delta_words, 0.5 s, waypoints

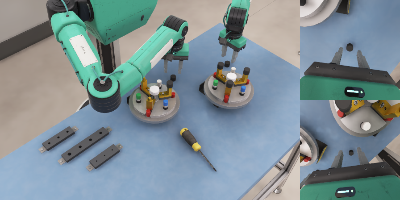R 87 1001 1052, 0 100 -1, -100 0 7, 44. L 342 1064 1199, 0 100 -1, -66 0 75, 44. Base. Camera 1116, 0 75 66, 100 0 0

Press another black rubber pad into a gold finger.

R right 9 down 64 away 57 tipaway 0 L right 0 B500500500
